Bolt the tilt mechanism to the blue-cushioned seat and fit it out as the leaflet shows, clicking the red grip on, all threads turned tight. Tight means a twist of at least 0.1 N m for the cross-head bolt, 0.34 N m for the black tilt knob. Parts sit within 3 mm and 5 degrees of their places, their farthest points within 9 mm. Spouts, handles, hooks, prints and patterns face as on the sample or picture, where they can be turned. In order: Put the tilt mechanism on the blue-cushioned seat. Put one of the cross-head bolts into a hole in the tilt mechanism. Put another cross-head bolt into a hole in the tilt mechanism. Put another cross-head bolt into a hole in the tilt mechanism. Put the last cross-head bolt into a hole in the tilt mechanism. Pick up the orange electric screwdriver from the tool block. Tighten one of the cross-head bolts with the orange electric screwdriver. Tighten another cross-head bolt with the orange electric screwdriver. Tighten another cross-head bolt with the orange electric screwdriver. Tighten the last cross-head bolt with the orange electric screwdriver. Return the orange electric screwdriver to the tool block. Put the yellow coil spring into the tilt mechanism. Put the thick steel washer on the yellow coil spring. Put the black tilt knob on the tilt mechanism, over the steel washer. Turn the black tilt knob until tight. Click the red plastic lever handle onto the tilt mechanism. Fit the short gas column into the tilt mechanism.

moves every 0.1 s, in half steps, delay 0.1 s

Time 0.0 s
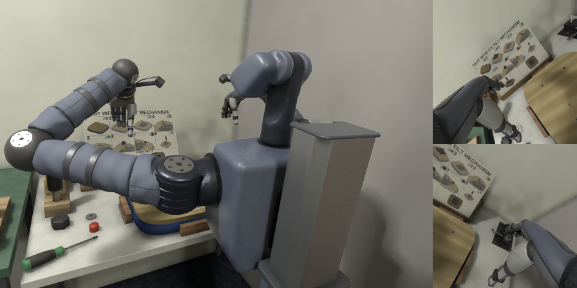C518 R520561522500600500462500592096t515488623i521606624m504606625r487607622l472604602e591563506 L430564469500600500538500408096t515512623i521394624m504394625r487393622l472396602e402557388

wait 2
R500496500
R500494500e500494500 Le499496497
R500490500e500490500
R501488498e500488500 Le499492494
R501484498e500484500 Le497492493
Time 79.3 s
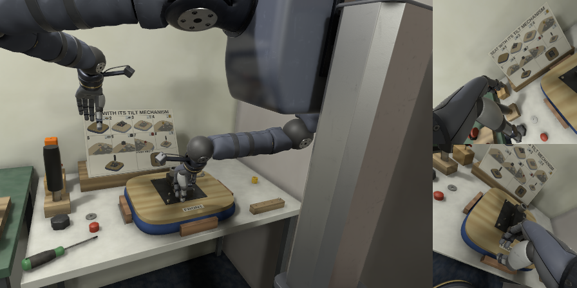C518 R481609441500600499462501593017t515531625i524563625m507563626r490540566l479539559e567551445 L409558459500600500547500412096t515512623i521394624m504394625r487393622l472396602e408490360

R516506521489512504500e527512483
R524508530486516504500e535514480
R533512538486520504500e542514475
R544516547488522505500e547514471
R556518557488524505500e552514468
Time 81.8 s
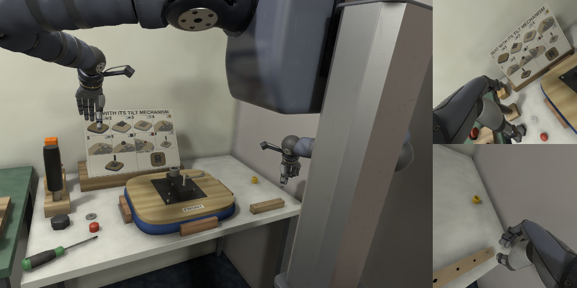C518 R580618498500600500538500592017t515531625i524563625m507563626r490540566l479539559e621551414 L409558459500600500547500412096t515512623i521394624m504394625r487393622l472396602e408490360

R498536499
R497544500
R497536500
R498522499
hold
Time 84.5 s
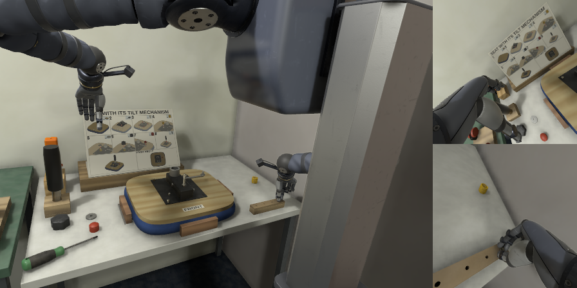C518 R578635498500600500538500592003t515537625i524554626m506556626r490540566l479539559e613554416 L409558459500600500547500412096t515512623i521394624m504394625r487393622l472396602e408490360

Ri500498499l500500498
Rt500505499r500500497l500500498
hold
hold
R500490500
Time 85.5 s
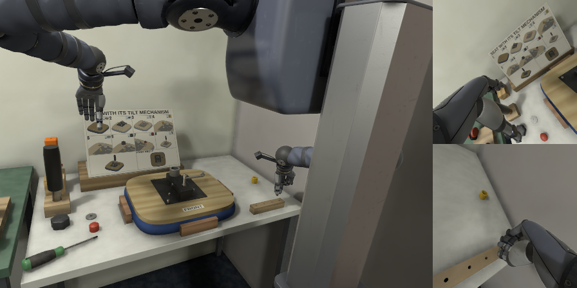C518 R572626497500600500537500593001t515538625i524555626m506554625r490541561l478541555e614554415 L409558459500600500547500412096t515512623i521394624m504394625r487393622l472396602e408490360

R412482484500492500500e456512505
R400488482500492500500e464510527
R399490481500490500500e473508545
R400492482500490500500e469506550
R399492481499490502500e464504556
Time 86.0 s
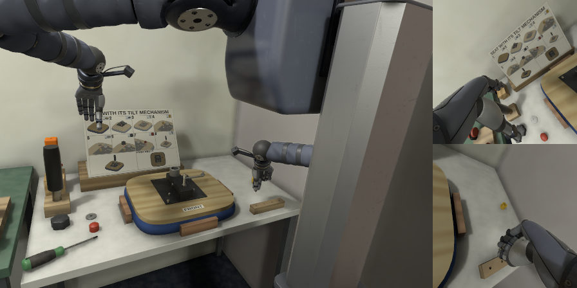C518 R549622493500600500529500596001t515538625i524555626m506554625r490541561l478541555e606556420 L409558459500600500547500412096t515512623i521394624m504394625r487393622l472396602e408490360

R397490480499490502500e458500564
R400490479500490500500e448500553
R399490481500490500500e433502528
R399490481499490502500e421502510
R400490479499490502500e420498506
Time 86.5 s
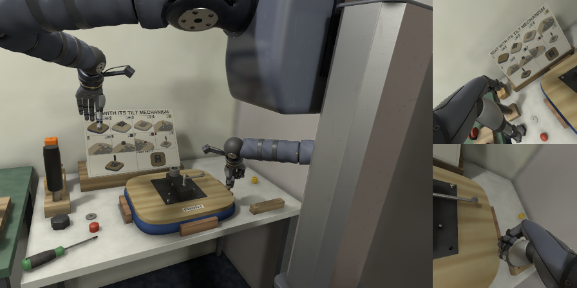C518 R520620488500600500520500598001t515538625i524555626m506554625r490541561l478541555e592557433 L409558459500600500547500412096t515512623i521394624m504394625r487393622l472396602e408490360

R409490482500492500500e425494506
R422492485500492500500e434492505
R442502488e453490513
R464512493500496500500e471490523
R484516497e488492521
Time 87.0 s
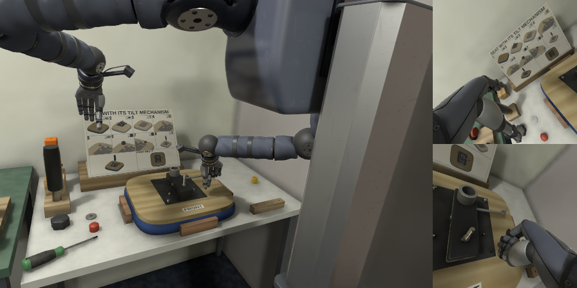C518 R499619483500600500514500599001t515538625i524555626m506554625r490541561l478541555e573555435 L409558459500600500547500412096t515512623i521394624m504394625r487393622l472396602e408490360

R496514499e497496516
hold
hold
hold
hold
R500508500
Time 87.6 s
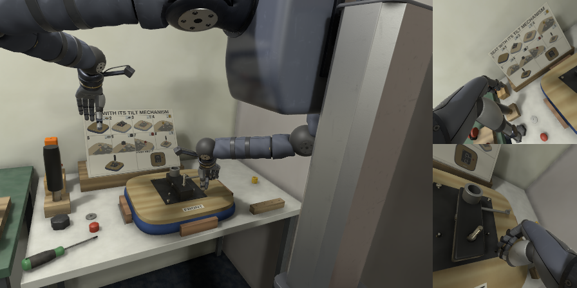C518 R498621483500600500513500599001t515538625i524555626m506554625r490541561l478541555e571554439 L409558459500600500547500412096t515512623i521394624m504394625r487393622l472396602e408490360

R500514497
R500514497
R498512499e497496510
R498510499m500499499e499494517
R500508500e500496513
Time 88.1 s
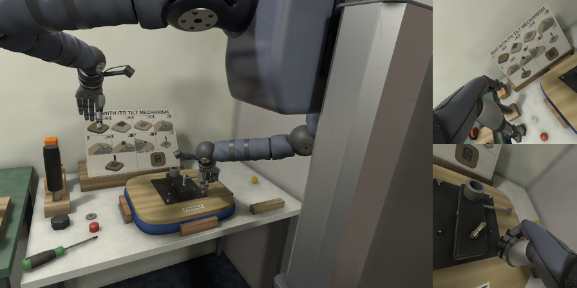C518 R498624483500600500513500599001t515538625i524555626m506554625r490541561l478541555e571554439 L409558459500600500547500412096t515512623i521394624m504394625r487393622l472396602e408490360

Re501498506
hold
hold
R502502501
R502504501
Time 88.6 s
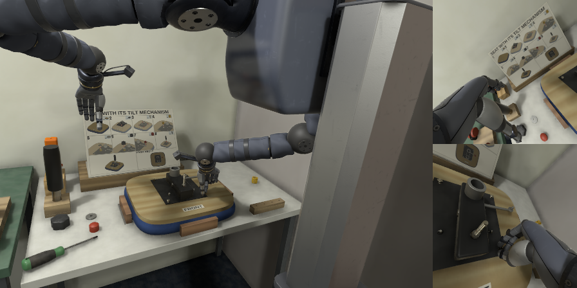C518 R498625483500600500513500599001t515538625i524555626m506554625r490541561l478541555e570553441 L409558459500600500547500412096t515512623i521394624m504394625r487393622l472396602e408490360

R500504500
hold
hold
R500500500
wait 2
R500502500
R500504500
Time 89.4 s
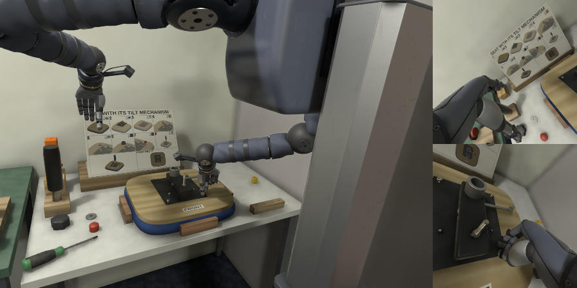C518 R498626483500600500513500599001t515538625i524555626m506554625r490541561l478541555e570553441 L409558459500600500547500412096t515512623i521394624m504394625r487393622l472396602e408490360

R502506501
R502506501
hold
hold
hold
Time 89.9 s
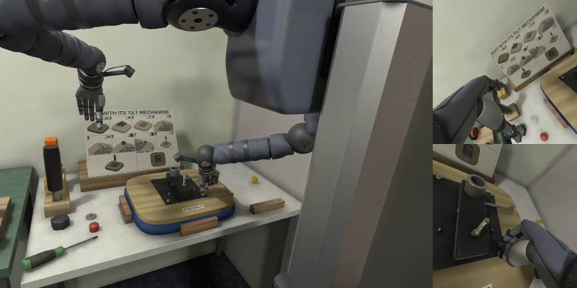C518 R498627483500600500513500599001t515538625i524554626m506555625r490541561l478541555e570553441 L409558459500600500547500412096t515512623i521394624m504394625r487393622l472396602e408490360

Rt501503499i499499499m500499500
Rt501500500i500501500m500499500
Rt500498500i500502500m500502500
Rt500497500i500503500m500503500
Rt500496500i500504500m500504500
Rt500493500i500507500m500507500r500500501l500500501
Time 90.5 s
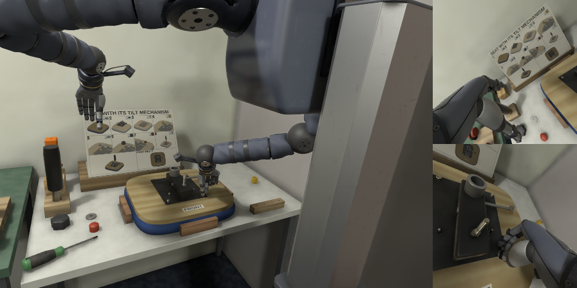C518 R498627483500600500513500599005t515537625i524557625m506557625r490541561l478541555e570553441 L409558459500600500547500412096t515512623i521394624m504394625r487393622l472396602e408490360

Rt500493500i500505500r500500502l500500502
Rt500493500m500503500
Rr500500502l500500502
Rt501500500r500500502
R500496500t500502500
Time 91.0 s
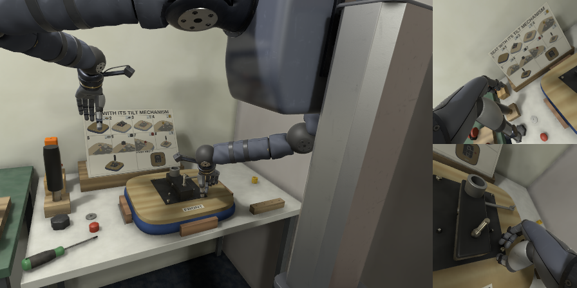C518 R498627483500600500513500599019t515529624i524562625m506563625r490541563l478541557e570553441 L409558459500600500547500412096t515512623i521394624m504394625r487393622l472396602e408490360

R500486500i499500500r499500502l500500501
R503472505
R508458512t500501500
R518456525r500499501l501499501
R530464543
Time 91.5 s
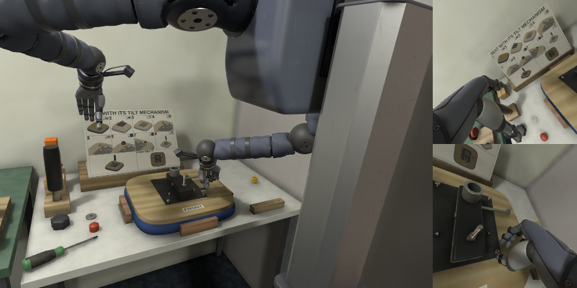C518 R499622484500600500513500599017t515531624i523563625m506562625r490541565l478541558e572553442 L409558459500600500547500412096t515512623i521394624m504394625r487393622l472396602e408490360

R541474560
R549482572e542492540
R554486579e545488543
R557486581e543486539
R556486580e540484536
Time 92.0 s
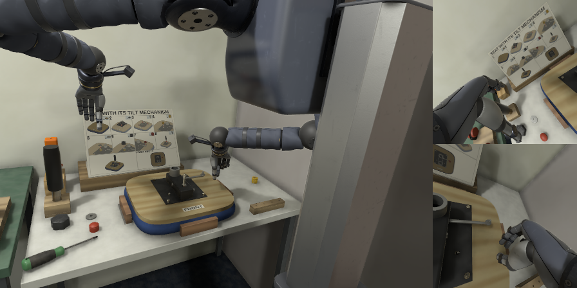C518 R510615501500600500513500599016t515531624i523563625m506562625r490540566l479540559e583552450 L409558459500600500547500412096t515512623i521394624m504394625r487393622l472396602e408490360

R556486580i501500500e537484536
R556486580e534482534
R556486580e533480532
R551486571
R542488559
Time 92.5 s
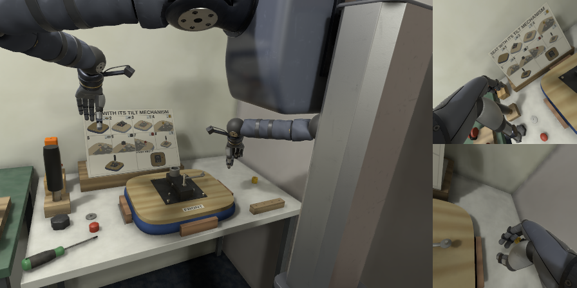C518 R526611523500600500513500599016t515531624i524563625m506562625r490540566l479540559e593547460 L409558459500600500547500412096t515512623i521394624m504394625r487393622l472396602e408490360

R530492543
R520496527
R508496512
hold
R500500500
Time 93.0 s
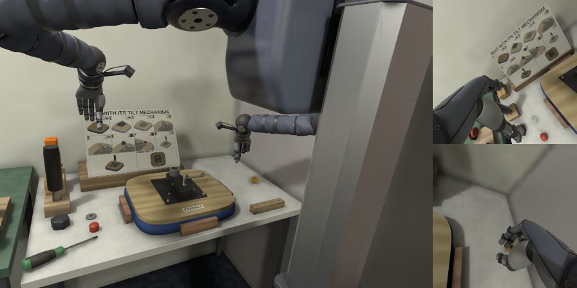C518 R533609534500600500513500599016t515531624i524563625m506562625r490540566l479540559e596544464 L409558459500600500547500412096t515512623i521394624m504394625r487393622l472396602e408490360

hold
hold
B503500500
B513500500
B526500500
B539500500
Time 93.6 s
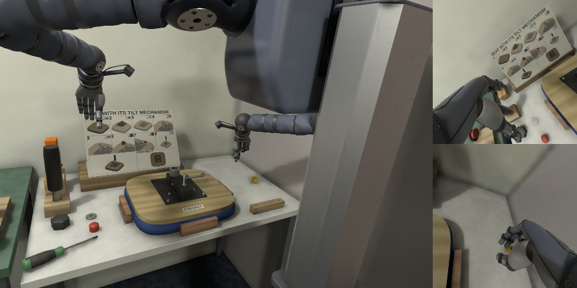C518 R531608537500600501513499599016t515531624i524563625m506562625r490540566l479540559e593544469 L407557463500600501547501412096t515512623i521394624m504394625r487393622l472396602e405490365

B549500500
B555500499
B559500499
B559500499
B555500500
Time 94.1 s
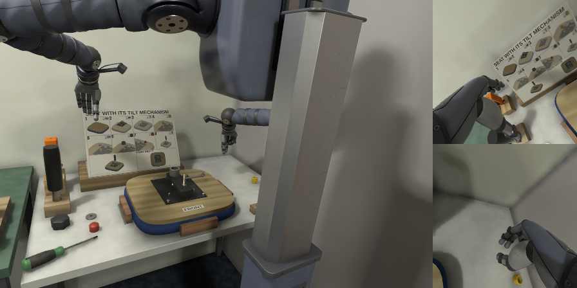C518 R518609563500600500513500599016t515531624i524563625m506562625r490540566l479540559e582544490 L393558488500600500547500412096t515512623i521394624m504394625r487393622l472396602e394490386

B548500500
B539500500
B528500500
B514500500
hold
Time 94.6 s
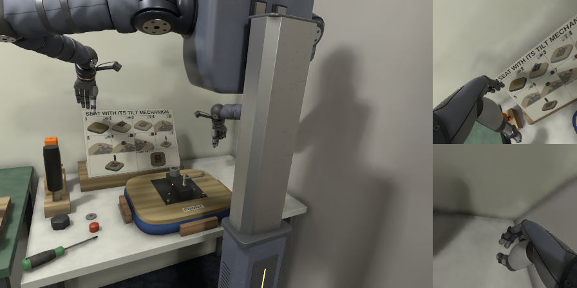C518 R507609583501600500513500599016t515531624i524563625m506562625r490540566l479540559e571544511 L383559508500600499547499412096t515512623i521394624m504394625r487393622l472396602e383490407

hold
hold
hold
hold
hold
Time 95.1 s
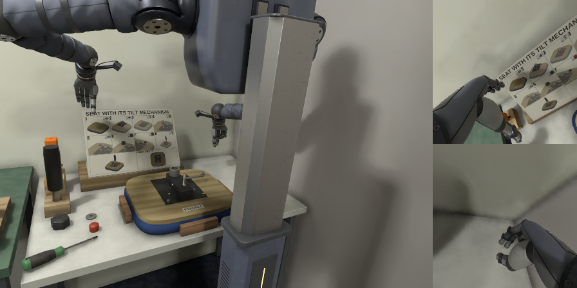C518 R508609581500600500513500599016t515531624i524563625m506562625r490540566l479540559e571544512 L384558507500600500547500412096t515512623i521394624m504394625r487393622l472396602e382490408

hold
hold
L493502496t500495501i500504501m500505500r500505500l500503502
L480510496t500489501i500512501m500512500r500512500l500509505
L460520495500502500500t500489501i500512501m500512500r500512500
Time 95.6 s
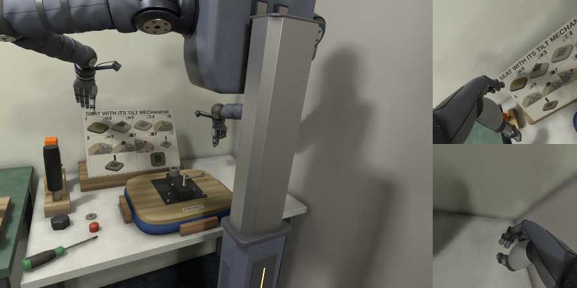C518 R508609581500600500513500599016t515531624i524563625m506562625r490540566l479540559e571544512 L382558507500600500547500412096t515509624i521397625m504396625r488396622l472397603e382490408

L443526494t500487500i500512500m500512500r500512500l501509504
L426534489500502500500t500495501i500501500m500501500r500506500
L416538485500504500500t500480500i500509501m500505500r500506500l500505502
L412540484t500496500i500501500m500501500
L412540487500502500500t501482499i500510500m500506500l500502501
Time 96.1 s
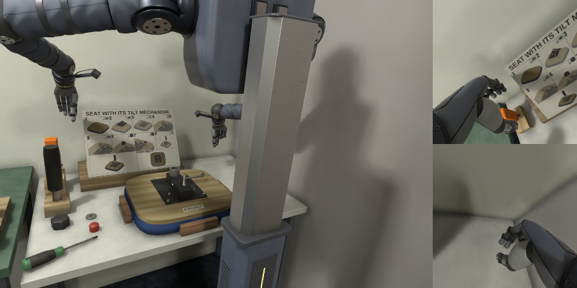C518 R508609582500600500513500599016t515531624i524563625m506562625r490540566l479540559e571544512 L363567504501600500544499410064t515489625i521412626m504409625r488411622l472409608e383491407

L421538489500502500500t500507499i500499499m500503500
L435534491502502501500i500499500
L455534491
L474534494500502503500i500499500
L487526497t500501500e500510518
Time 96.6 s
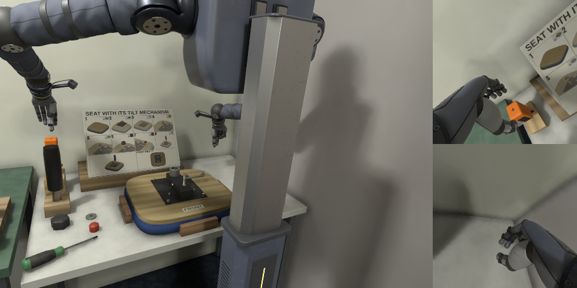C518 R508609582500600500513500599016t515531624i524563625m506562625r490540566l479540559e571544512 L346578502501600500543500410066t515493624i521412626m504412625r488412622l472410609e383495412

L497518500500500500500
hold
hold
hold
hold
L500512500
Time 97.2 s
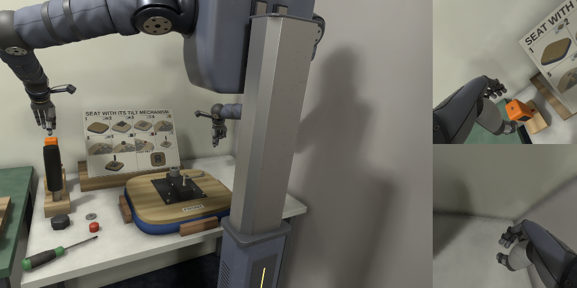C518 R508609582500600500513500599016t515531624i524563625m506562625r490540566l479540559e571544512 L345581502500600500543500410066t515494624i521413626m504412625r488412622l472410609e384497414

L499528502500498500500
L499548502500496500500
L499560502500496500500
L500570500
L500570500
